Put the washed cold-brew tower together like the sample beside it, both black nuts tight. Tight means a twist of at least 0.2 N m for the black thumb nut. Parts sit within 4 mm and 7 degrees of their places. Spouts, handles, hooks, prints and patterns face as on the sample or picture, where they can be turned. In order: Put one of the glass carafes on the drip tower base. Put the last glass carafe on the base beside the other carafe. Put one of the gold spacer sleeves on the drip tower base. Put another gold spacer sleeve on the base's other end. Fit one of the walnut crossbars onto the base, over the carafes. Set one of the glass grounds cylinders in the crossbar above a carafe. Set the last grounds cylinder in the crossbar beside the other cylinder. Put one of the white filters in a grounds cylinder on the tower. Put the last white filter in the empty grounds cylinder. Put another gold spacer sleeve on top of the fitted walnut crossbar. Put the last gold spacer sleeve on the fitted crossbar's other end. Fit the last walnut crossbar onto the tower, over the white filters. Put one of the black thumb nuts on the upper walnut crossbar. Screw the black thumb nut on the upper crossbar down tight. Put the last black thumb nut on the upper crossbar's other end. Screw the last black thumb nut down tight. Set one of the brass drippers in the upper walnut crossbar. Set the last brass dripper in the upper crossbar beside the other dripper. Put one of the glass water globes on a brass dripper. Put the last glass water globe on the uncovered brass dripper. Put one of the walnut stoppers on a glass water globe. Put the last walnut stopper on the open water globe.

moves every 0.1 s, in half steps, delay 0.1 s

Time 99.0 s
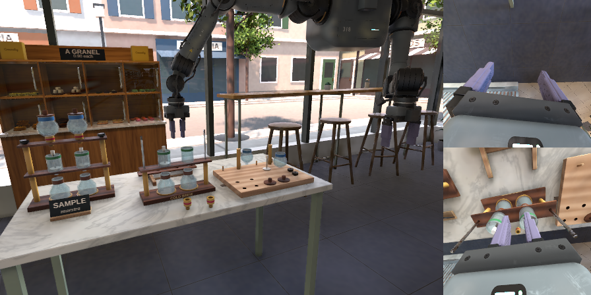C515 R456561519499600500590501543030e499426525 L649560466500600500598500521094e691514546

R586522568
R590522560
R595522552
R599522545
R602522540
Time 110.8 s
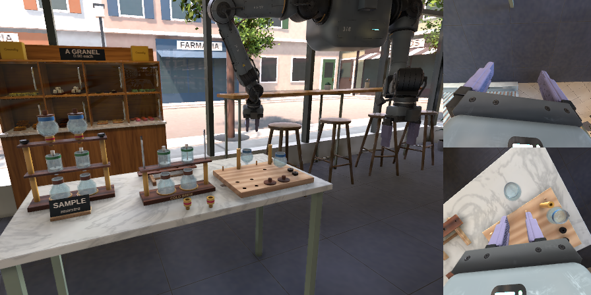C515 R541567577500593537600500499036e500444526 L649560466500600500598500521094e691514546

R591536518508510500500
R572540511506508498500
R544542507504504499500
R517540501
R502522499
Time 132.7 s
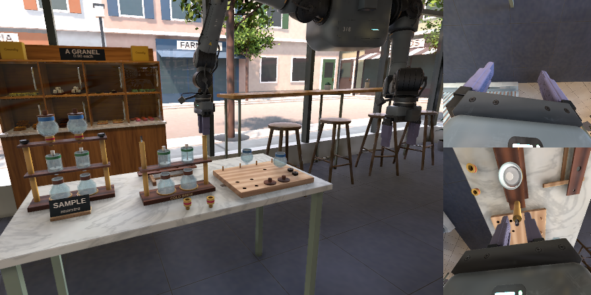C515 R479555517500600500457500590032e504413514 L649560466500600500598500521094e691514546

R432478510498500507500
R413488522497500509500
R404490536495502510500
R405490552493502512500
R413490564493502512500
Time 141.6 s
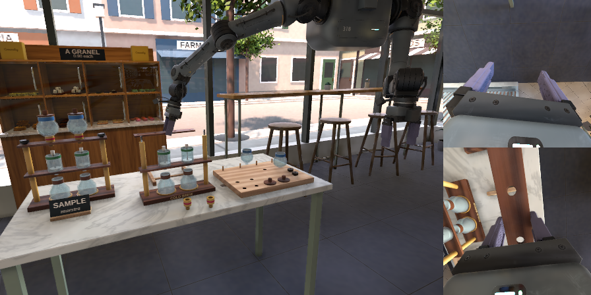C515 R429566565472595487458500591053e501457542 L649560467500600500598500521094e691513546

hold
hold
R501472498
R501442491
R503424468
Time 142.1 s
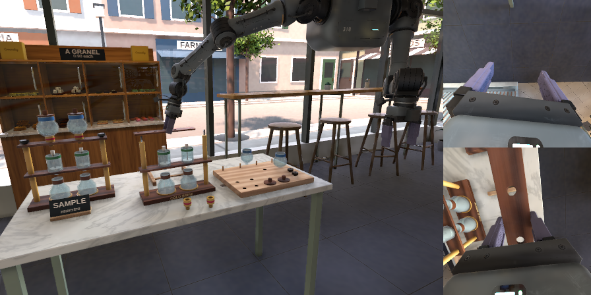C515 R429562564471595487458500591053e501455541 L649560467500600500598500521094e691514546

R511424446
R520442423
R527464404
R537482397
R542488397
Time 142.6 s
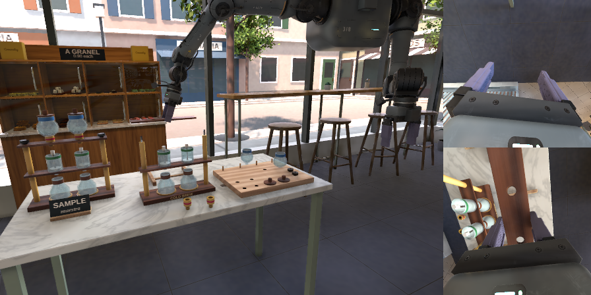C515 R435547542471595487458500591053e499426523 L649560466500600500598500521094e691514546

R544492399499498498500
R546492398
R546494398
R545498402
R541506416500498500500
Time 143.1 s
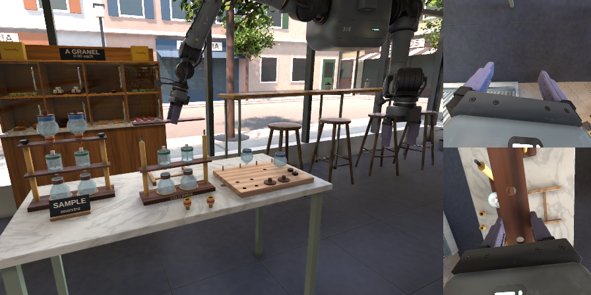C515 R448545514472595486457500590053e503412518 L649560466500600500598500521094e691514546

R532516434
R519528461
R508536485
R501524498
hold
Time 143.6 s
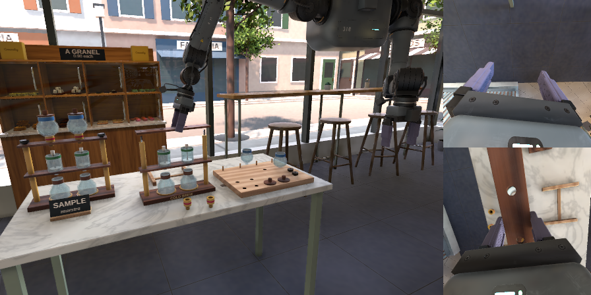C515 R452552504472595486456500590053e502416518 L649560467500600500598500521094e691514546

hold
hold
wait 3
R500500500
R500504500501500502500
R500508500
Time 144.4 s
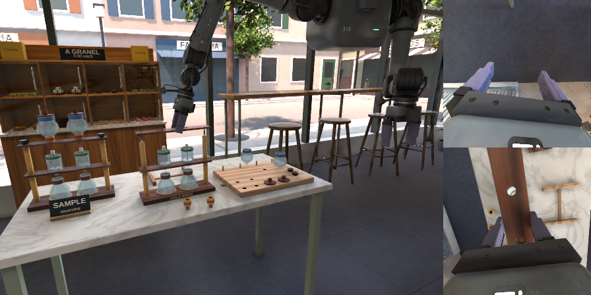C515 R452552504472595486456500590053e502416518 L649560466500600500598500521094e691514546

R500510500
R498510501
R500510500
R500512500
R500510500
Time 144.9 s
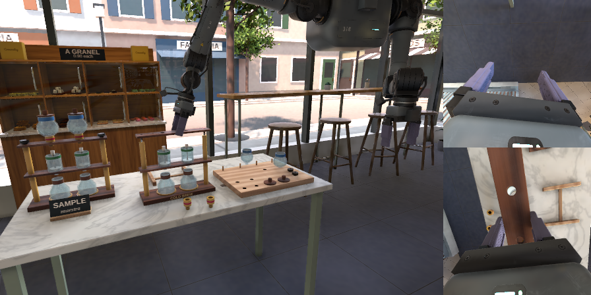C515 R452555504472595486456500590053e502418518 L649560466500600500598500521094e691514546

R500510500
R500510500
R500512500
R500512500
R500512500
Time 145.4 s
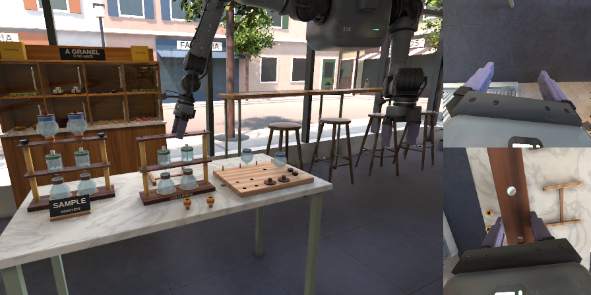C515 R452557504472595486456500590053e501421519 L649559466500600500598500521094e691513546

R500500500
hold
hold
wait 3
R499500496
R498500494
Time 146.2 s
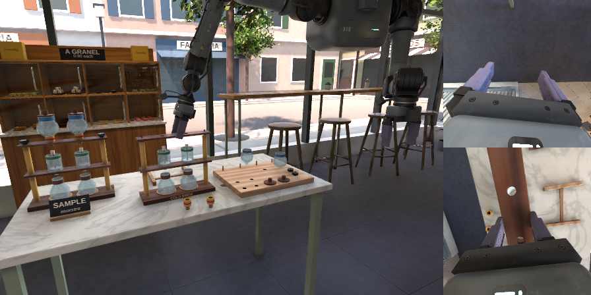C515 R452557504472595486456500590053e501421519 L649560466500600500598500521094e691514546

R501502504
R504500513
R498500507
R494502500
R501502498
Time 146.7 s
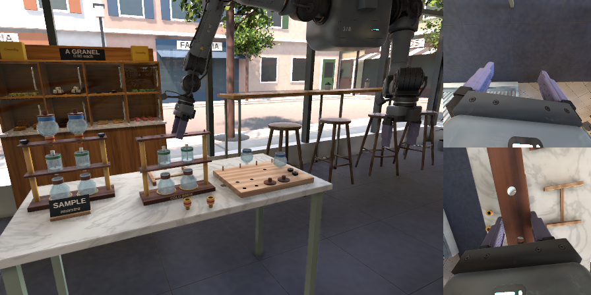C515 R452558504472595486456500590053e501422519 L649559466500600500598500521094e691514546

R510502497
R506506498
R501512502
R499510504
hold
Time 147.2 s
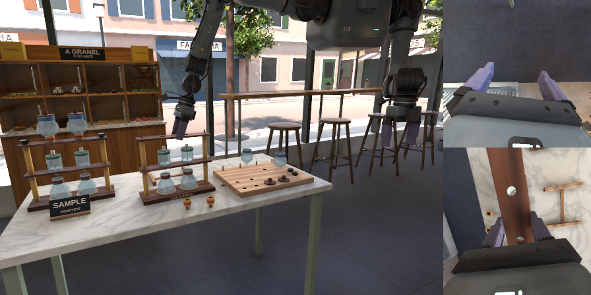C515 R452559504470594486456500590053e501422519 L649559466500600500598500521094e691513546

hold
hold
R500502500499500502512
hold
hold
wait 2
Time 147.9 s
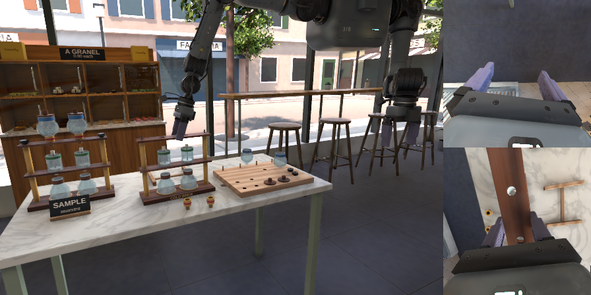C515 R452559504472595487456500590053e501423519 L649560466500600500598500521094e691514546

hold
hold
hold
hold
R500472500500500500475
R500442500500504500500
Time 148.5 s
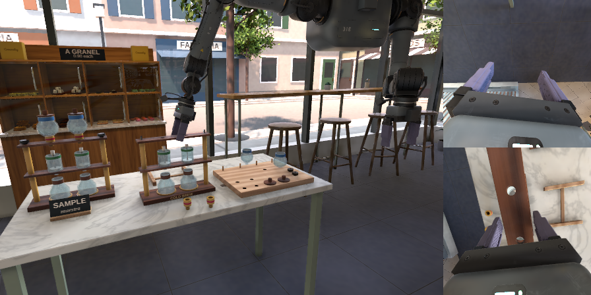C515 R452559504471595486456500590065e501423519 L649560466500600500598500521094e691514546

R502420501498518501500
R510414505498530501500
R519424509499536502500
R530442510501538502500
R540460513501538502500
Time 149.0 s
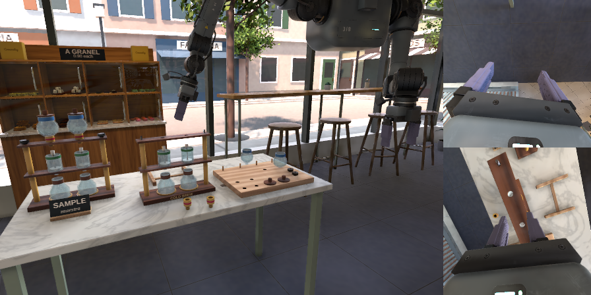C515 R456537506467594493482501598040e507401516 L649560466500600500598500521094e691514546

R546472513499538502500
R551484516499538502500
R555492517501538502500
R560500517501536502500
R562506517501538502500
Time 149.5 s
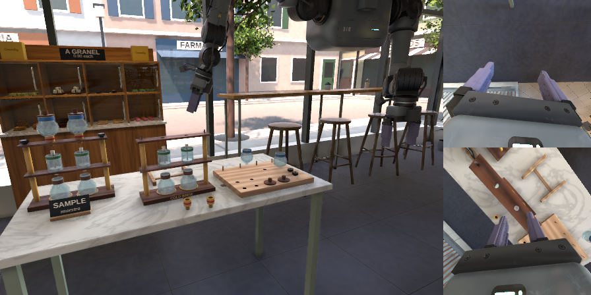C515 R471532510464593505518501598040e510394517 L649560466500600500598500521094e691514546

R567512519501538502500
R569516521502538501500
R571520520502538501500
R570522518501538504500
R573524520501538504500
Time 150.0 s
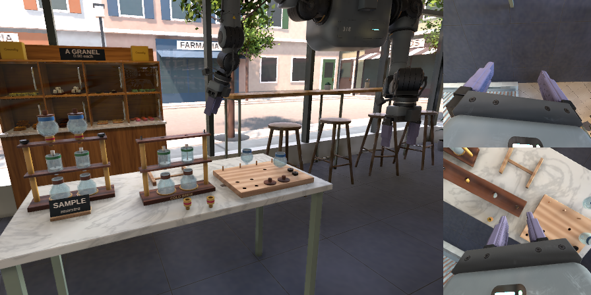C515 R490537515466592519552501585040e508399517 L649560466500600500598500521094e691514546

R573524521502538501500
R573522520502538501500
R575522519502538501500
R573524520502538501500
R575524521502540501500
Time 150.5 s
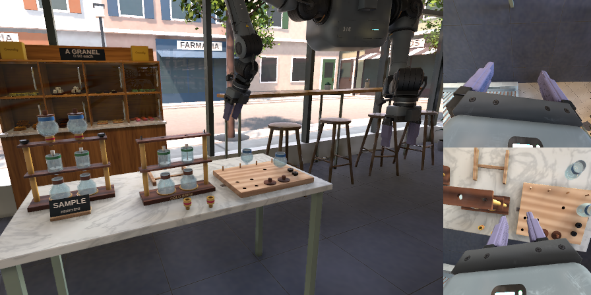C515 R511543521474591532579501561040e503412517 L649560466500600500598500521094e691514546

R575522519502540501500
R573522520502538501500
R575524519502538501500
R575522519502538501500
R575522519502538499500
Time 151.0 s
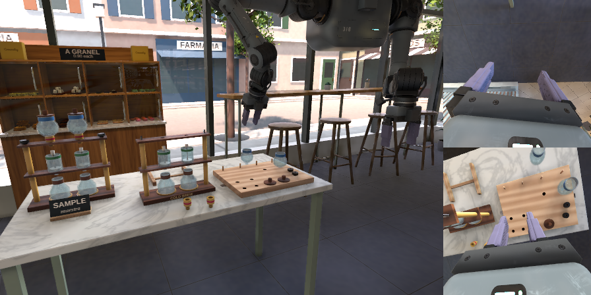C515 R529549525485590541595501532040e501425518 L649560466500600500598500521094e691514546

R575522519502538499500
R576522516502538499500
R576522516502538499500
R576524516504538499500
R576524516504538499500
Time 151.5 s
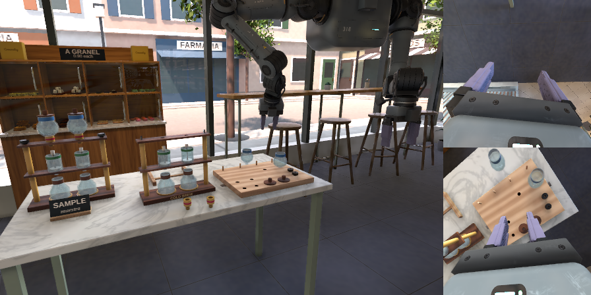C515 R550555530501589545600501496040e501440519 L649560466500600500598500521094e691514546

R576522516502538499500
R576522516502538499500
R576522516504538499500
R576522515503538497500
R569528512501534498500
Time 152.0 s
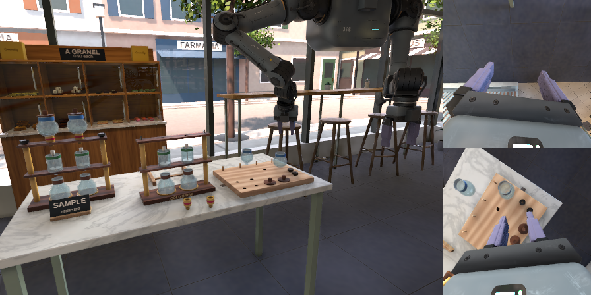C515 R574562535521587544590500457040e503457522 L649560466500600500598500521094e691514546

R556536512500530500500
R536540510500518500500
R516540504499508498500
R504524499
R500508500500500500500
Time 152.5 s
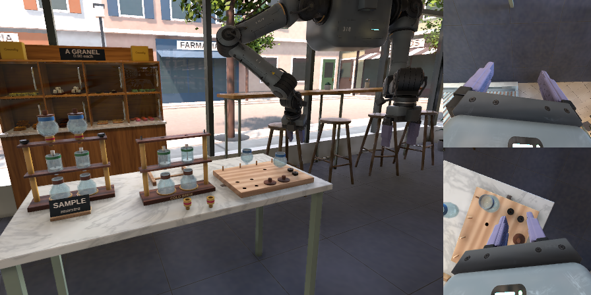C515 R582571536528587541583500444040e506466526 L649560466500600500598500521094e691514546

hold
hold
hold
R499506498e499508504 L500508500e500508500
R499520498e499522504 L500520500e500520500
R501534502e501534502 L500534500e500534500
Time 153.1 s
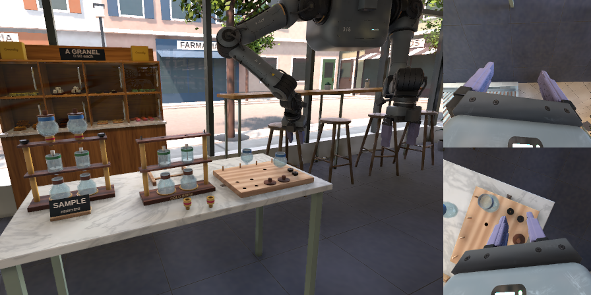C515 R582573536527587540583500444040e506469526 L649561466500600500598500521094e691516546

R501544502e501544502 L500544500e500540500
R500552500e503550503 L500552500e501542502
R500548500e502546501 L500548500e501542502
R500540500e500540500 L500540500e500542500
R498540499e500540500 L500540500e500542500
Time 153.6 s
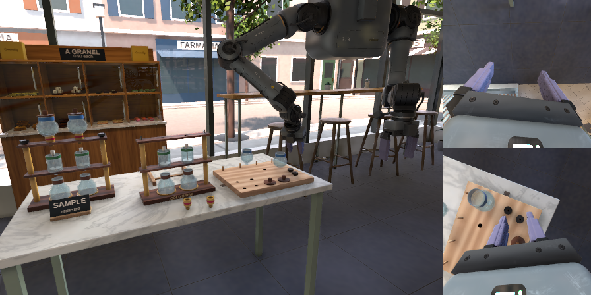C515 R582584536528587541583500444040e507479527 L649573466500600500598500521094e691525546

R498542501e500540500 L500540500e500542500
R500542500e500542500 L500542500e500542500
R500540500e500542500 L500540500e500542500
R500540500e500542500 L500540500e500542500
R500540500e499540498 L500540500e500542500
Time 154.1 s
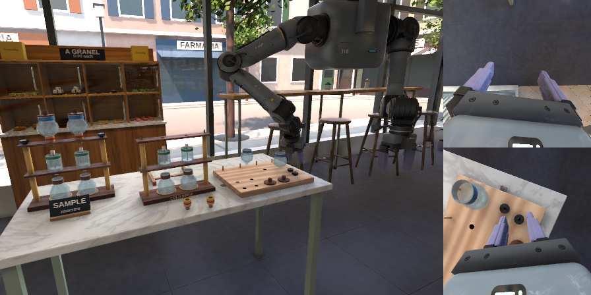C515 R582597536527587541583500444040e507493527 L649585466500600500598500521094e691539546

R500536500e499538498 L500536500e500542500
R500526500e497530497 L500526500e499538498
R500512500 L500512500
hold
hold
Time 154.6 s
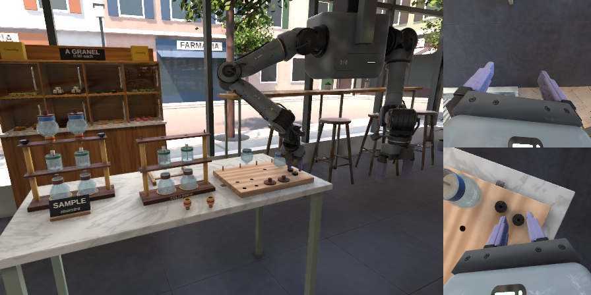C515 R582603536527587541583500444040e506499526 L649592466500600500598500521094e691546546

hold
hold
R500514500
R502526499501500498500
R502528501
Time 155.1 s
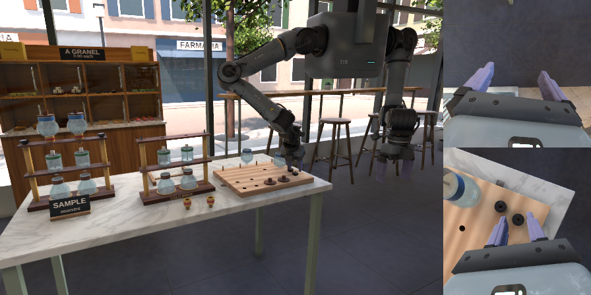C515 R582606536528587541583500444040e507501527 L649592466500600500598500521094e691546546

R501522502500500500481
R500514500
R500506500
hold
hold
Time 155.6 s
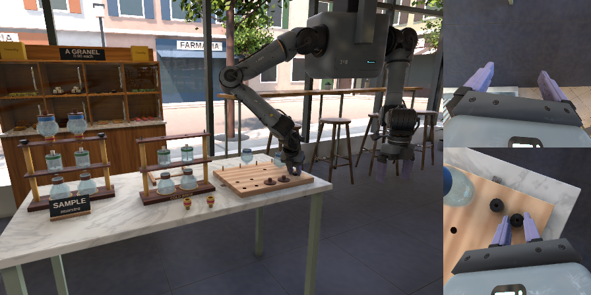C515 R583610536528587541583500444028e508503528 L649592466500600500598500521094e691546546

hold
R500502500500500500492
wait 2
R500480500
R498454501
R491432499500494500500
R482420495502486499500
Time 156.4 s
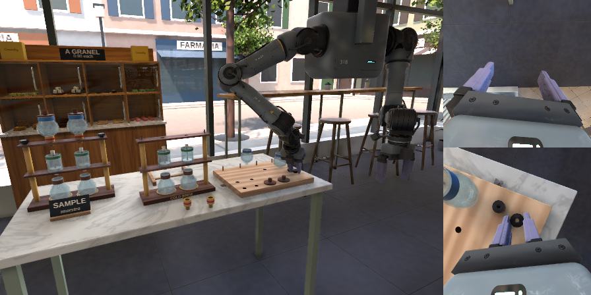C515 R582603537528587541583500444028e505497526 L649592466500600500598500521094e691546546

R459418488502478499500
R434422483500472500500
R416430478500466500500
R407440476502464499500
R404446475502464499500
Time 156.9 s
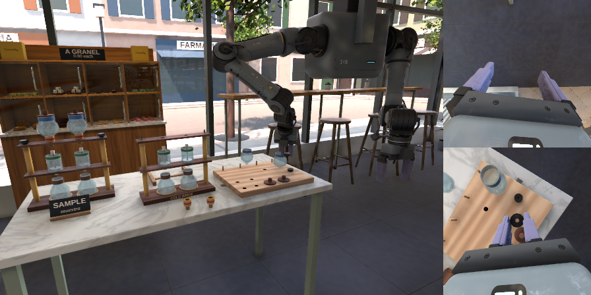C515 R566582532517587547594500467028e501472519 L649592466500600500598500521094e691546546

R403450475500464500500
R402452474500464500500
R399454472501464502500
R399456472501464502500
R399456472500464500500
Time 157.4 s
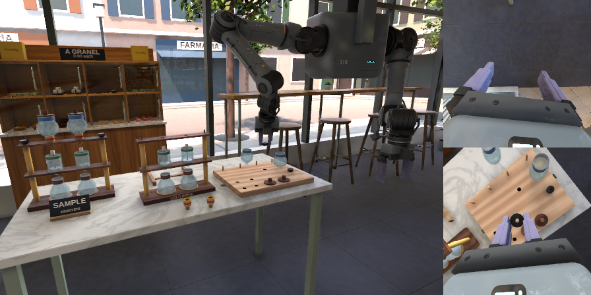C515 R539568525500587550600500501028e503447516 L649592466500600500598500521094e691546546

R401456472500464500500
R399456472501462502500
R401454472501462502500
R401454472500464500500
R401456470500464500500
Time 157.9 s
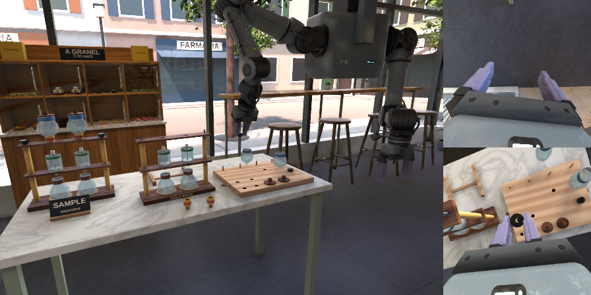C515 R511556518482587547594500535028e509429517 L649592466500600500598500521094e691546546

R401456470500464500500
R401454470500464500500
R401454470500462500500
R401454470500462500500
R403456469499464502500e522468504
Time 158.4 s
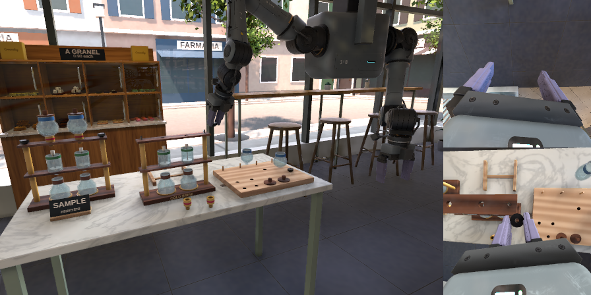C515 R484543509468587538576499565028e515418520 L649592466500600500598500521094e691546546

R403456469499464502500
R403454469500462500500
R402452467500464500500
R402454467500464500500
R405456469500462500500
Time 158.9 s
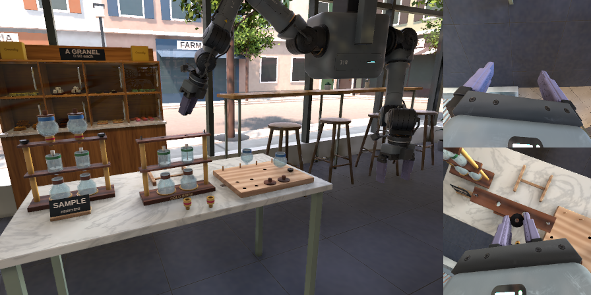C515 R456531501457587525550500587028e518413521 L649592466500600500598500521094e691546546

R405456469499464502500
R407462470499464502500e497506497
R416478471500464500500
R437512478500470500500
R458542486500478500500
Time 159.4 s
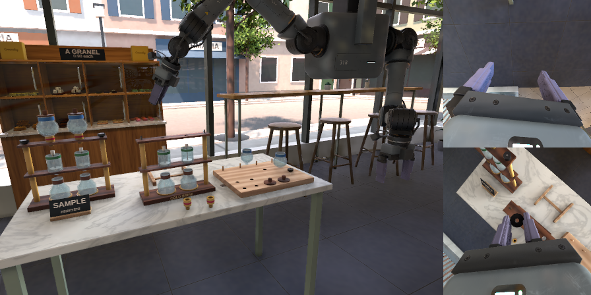C515 R431522493451587509518500598028e515416520 L649592466500600500598500521094e691546546

R479552492500486500500
R494546495498492501500
R499526498
hold
R502500499500500500500
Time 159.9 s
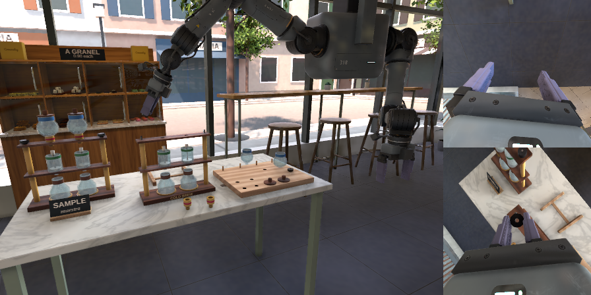C515 R427532491450587504508500600028e511423520 L649592467500600500598500521094e691546546

hold
R500502500
R500510500e501508498 L500510500e500508500
R500526500e501524498 L500526500e500524500
R501540502e499538498 L500540500e500538500
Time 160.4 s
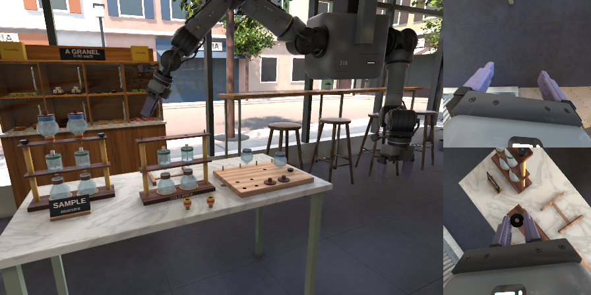C515 R427535491450587504508500600028e511425520 L649595466500600500598500521094e691548546

R501550502e498546501 L500548500e500542500
R500550500e498546499 L500548500e500542500
R500544500e500542500 L500544500e500542500
R500534500e502538501 L500536500e500542500
R500522500e505528503 L500524500e500536500
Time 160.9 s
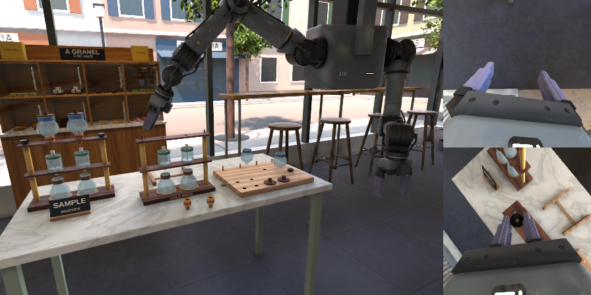C515 R427547491450587504508500600028e511437519 L649607466500600500598500521094e691560546

R500508500
hold
hold
hold
hold
R498502499
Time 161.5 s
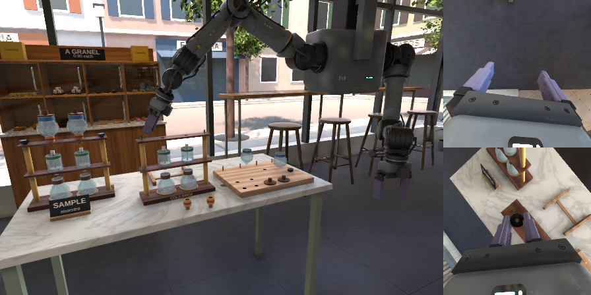C515 R427548491450587504508500600028e512439520 L649608466500600500598500521094e691562546

R493502498
R491500497
R491500497
R491502497
R489502497
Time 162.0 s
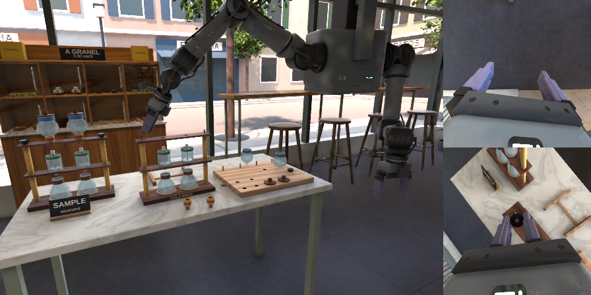C515 R425549491450587504508500600028e511441519 L649608466500600500598500521094e691562546

R489500497
R491500497
R491502497
R491504497
R493504498
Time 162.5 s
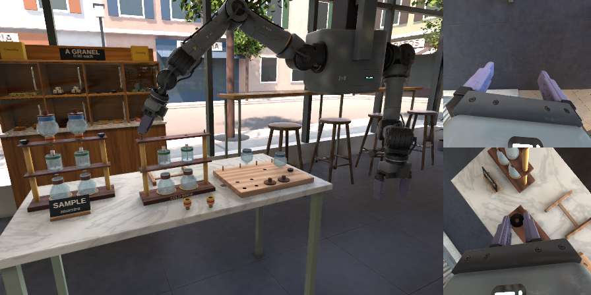C515 R423549490450587504508500600028e510442518 L649608466500600500598500521094e691562546

R496506499
R498508499
R500510500
R500510500
R501514502
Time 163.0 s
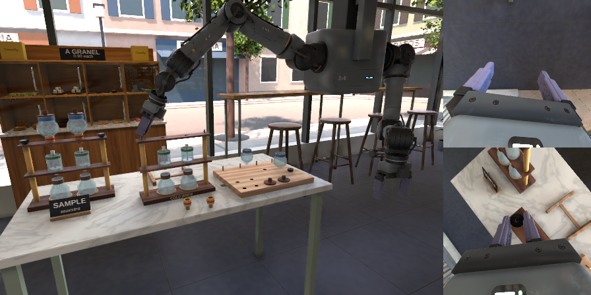C515 R421551489450587503508500600028e509445518 L649608466500600500598500521094e691562546

R501514502
R501510502
hold
R501500502
hold
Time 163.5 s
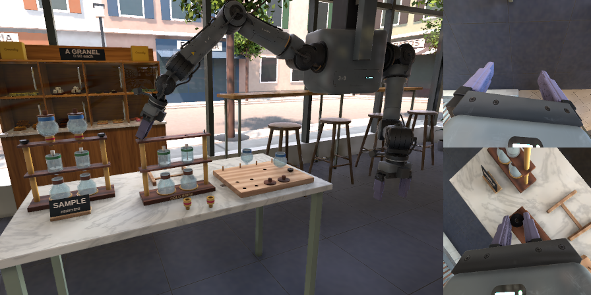C515 R421553489450587503508501600028e508446518 L649608466500600500598500521094e691562546

hold
hold
hold
hold
R501500502500500500510
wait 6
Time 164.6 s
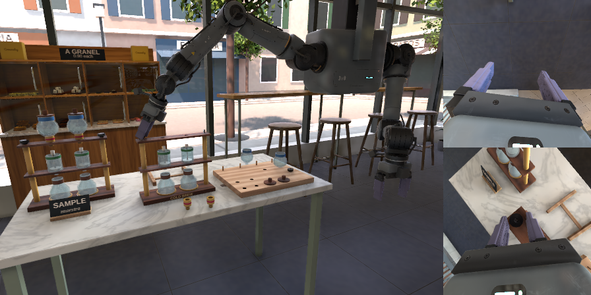C515 R421553490450587503508500600038e508446518 L649608466500600500598500521094e691562546

R500500500500500494500
R500502500499500484500
R500506500500500473500
R500506500498500467500
R500504500498500465500
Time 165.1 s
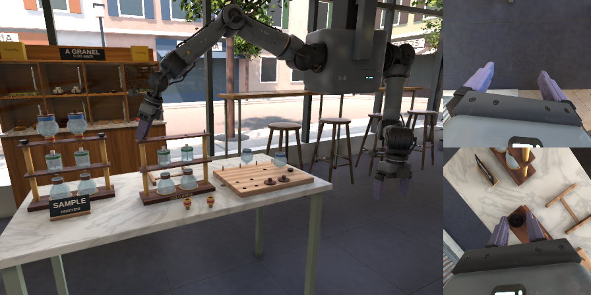C515 R421554489464593503508500600038e507449518 L649608466500600500598500521094e691562546

R502504499498500465500
R502504499498500465500
R501502498496500468500
R502502499499500475500
R502502501499500484500
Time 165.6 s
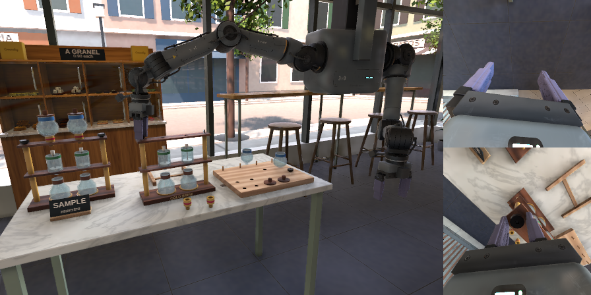C515 R422554489496600500508500600038e503466515 L649608466500600500598500521094e691562546

hold
R500500500499500498500
hold
hold
R500500500500474500500
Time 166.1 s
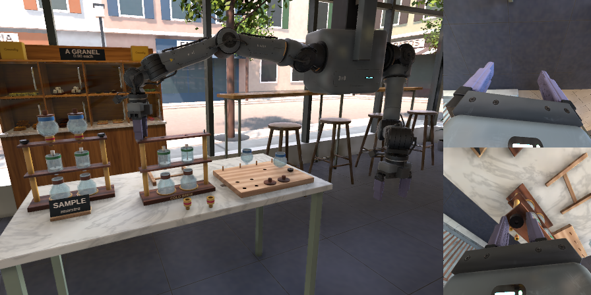C515 R422554489500600500508500600038e502469515 L649608466500600500598500521094e691562546

R500500500500446500500
R500500500500426500500
R500500500500414500500
R500500500500406500500
R500500500500400500500
